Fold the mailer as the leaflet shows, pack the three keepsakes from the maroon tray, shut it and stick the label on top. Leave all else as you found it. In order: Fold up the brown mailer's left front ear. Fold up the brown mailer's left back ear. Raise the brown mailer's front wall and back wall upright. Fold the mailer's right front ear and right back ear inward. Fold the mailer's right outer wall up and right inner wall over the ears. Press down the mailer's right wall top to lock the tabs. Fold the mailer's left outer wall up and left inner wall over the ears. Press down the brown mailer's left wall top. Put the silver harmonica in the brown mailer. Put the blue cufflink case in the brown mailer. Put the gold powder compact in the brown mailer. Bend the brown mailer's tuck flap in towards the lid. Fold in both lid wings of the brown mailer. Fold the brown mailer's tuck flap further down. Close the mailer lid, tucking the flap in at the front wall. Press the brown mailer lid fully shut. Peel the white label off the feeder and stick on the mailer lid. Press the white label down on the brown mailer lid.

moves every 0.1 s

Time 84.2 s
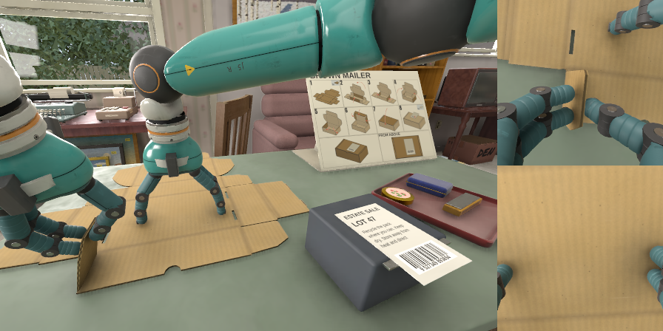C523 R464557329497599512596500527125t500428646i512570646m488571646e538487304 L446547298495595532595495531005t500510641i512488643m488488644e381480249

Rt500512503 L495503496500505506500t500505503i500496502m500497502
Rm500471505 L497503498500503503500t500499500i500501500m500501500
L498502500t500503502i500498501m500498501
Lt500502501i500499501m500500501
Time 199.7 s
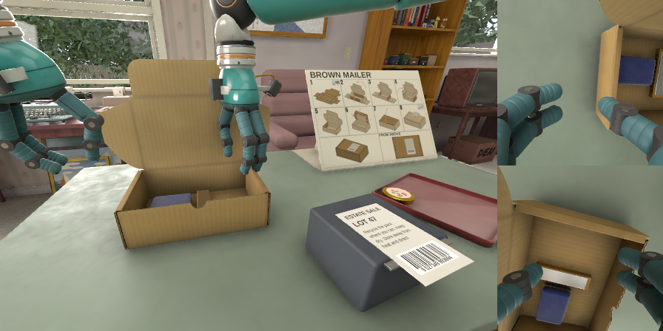C523 R494533337499600501556501417068t500456645i512542647m488542647e561471308 L432528319512597521596483523032t500525645i512476646m488476647e379464247

R561499510499483499500t500498501i500502500m500502500
R561499510499483500500t500499500
R561498511500482500500t500498500i500503500m500503500
R560498511500482500500
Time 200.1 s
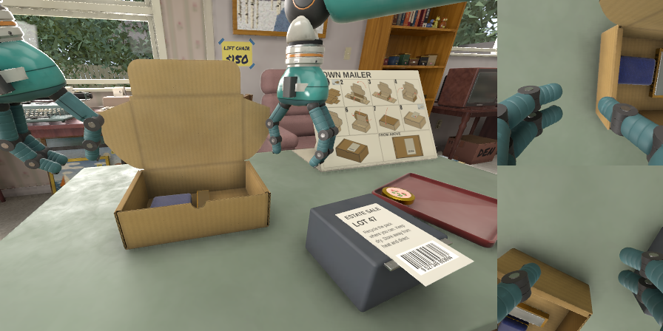C523 R521532342500600500576501435072t500454646i512544647m488544647e584469304 L432528319512597521596483523032t500525645i512476646m488476647e379465247

R560499510499483500500t500498500i500503500m500503500
R561499510499483500500
R561499511500482500500t500498500i500502500m500502500
R559499510500483500500
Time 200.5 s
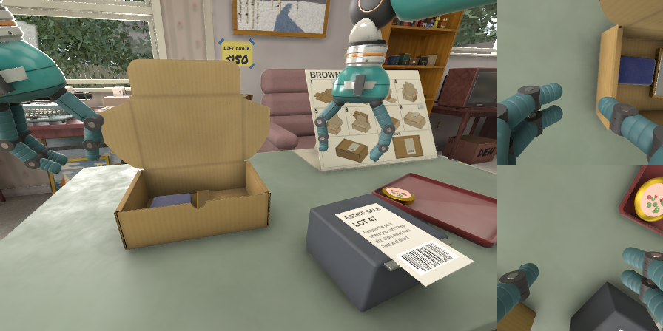C523 R548532347499600500590501457077t500453646i512546647m488546647e600466296 L432528319512597521596483523032t500525645i512476646m488476647e379465247

R556499510500484500500
R549498509500485500500e518491486
R541499507500487499500
R537499507500489499500
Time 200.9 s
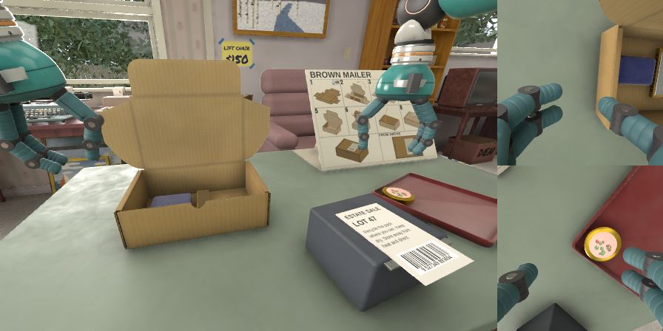C523 R569531350500600500597500477078t500452646i512547647m488547647e609463289 L432528319512597521596483523032t500525645i512476646m488476647e379464247

R532499505500491500500
R520499503500495500500
R507500501500498500500
hold
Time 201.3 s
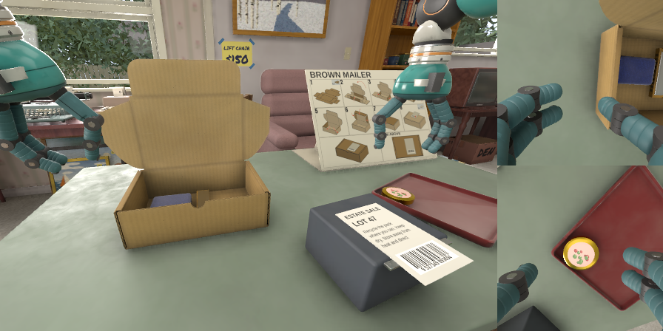C523 R576531352499600500599500483078t500452646i512547647m488547647e612462287 L432528319512597521596483523032t500525645i512476646m488476647e379464247

hold
R499509496500502500500t500503500i500498500m500498500
R500519492500504500500t500505500i500497500m500497500
R501526489500506499500t500503500
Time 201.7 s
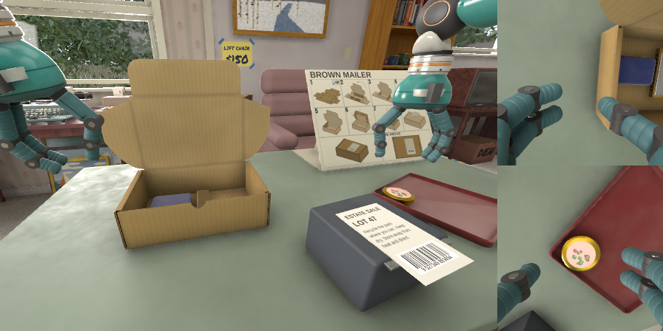C523 R576537350500600500598500479073t500455646i512545647m488545647e613464286 L432528319512597521596483523032t500525645i512476646m488476647e379464247

R500528488500506500500t500504500i500496500m500496500
R500526488500506500500t500512499i500490499m500490499
R500522490500505500500t500503500i500498500m500498500
R500520495t500497500i500502500m500502500
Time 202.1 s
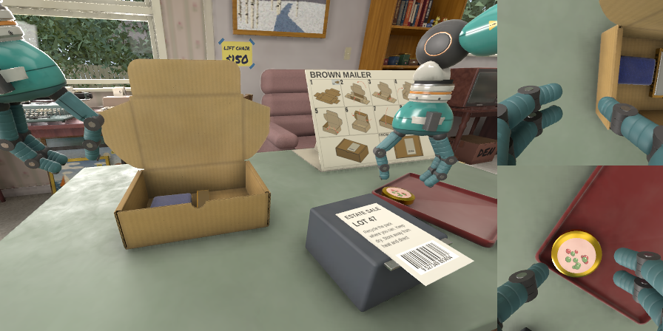C523 R576548345500600500596500472061t500462645i512539647m488539647e614467284 L432528319512597521596483523032t500525645i512476646m488476647e379464248

R500520498
R501518499t500496500
R502515499
R504510499
